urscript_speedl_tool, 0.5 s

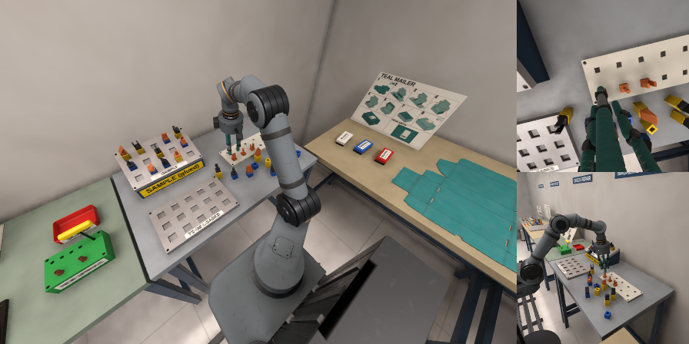R -127 563 640, -9 99 11, 35 -7 93, 37. Base. Camera 653, 0 75 66, 100 0 0

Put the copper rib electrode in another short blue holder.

speedl(in_tool([0.000, 0.005, 0.025, 0.01, 0.00, 0.00]), a=5)
rq_move(182)
set_base([0.000, 0.000, 0.000])
